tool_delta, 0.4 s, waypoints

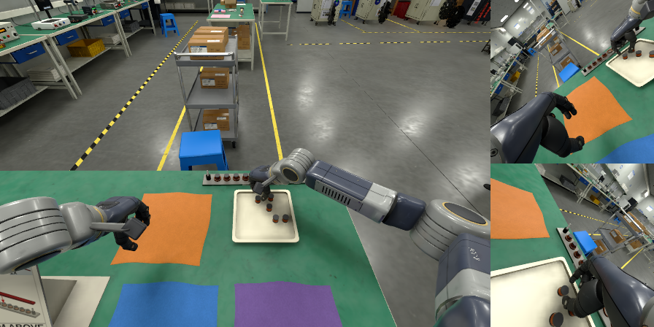R 46 566 456, 0 100 0, -62 0 79, 15, tips 15 26 124, 15 68 125, 6 44 74, -10 40 66, -21 39 59. L -240 438 241, 0 100 0, 0 0 -100, 42, tips 15 -18 125, 23 -75 125, 6 -75 125, -10 -40 66, -21 -39 60. Base. Head 0 43. Camera 611, 0 68 73, 100 0 0

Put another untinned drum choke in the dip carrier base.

R500500522500500500499t500501500i500499500m500499500r500500500l500500500 L500500500500500500499t500500500i500500500m500500500r500500500l500500500 B500500500 E501500
